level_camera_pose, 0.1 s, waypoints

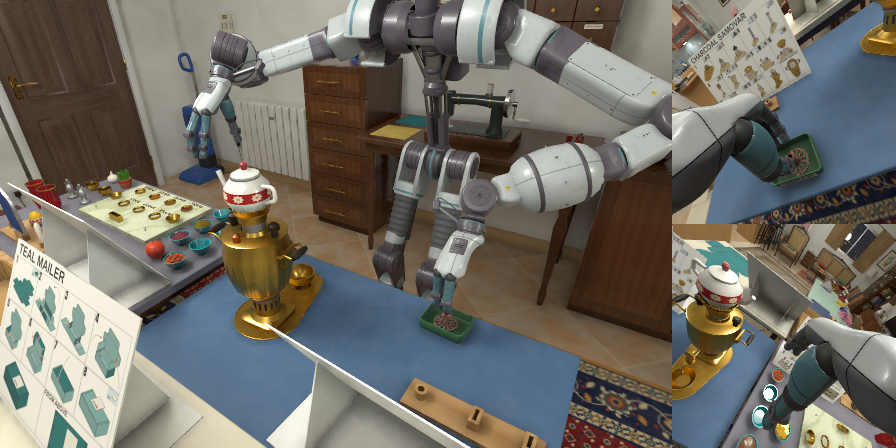R -328 325 1050, 0 100 0, -51 0 -86, 119, tips 21 -12 152, 30 127 154, 6 128 154. L 242 641 761, 0 100 -1, 51 1 86, 28, tips 21 -34 153, 30 -82 154, 6 -83 155. Base. Camera 662, -2 49 87, 100 4 0
R418581512500600500449500414119t500500500i500500500m500500500 L561660440500600499551501586028t500500500i500500500m500500500 B500500500

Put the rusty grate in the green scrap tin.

R418581512501600500449500414118t500501500 L563650438500600500551500586044t500509500i500491500m500491500
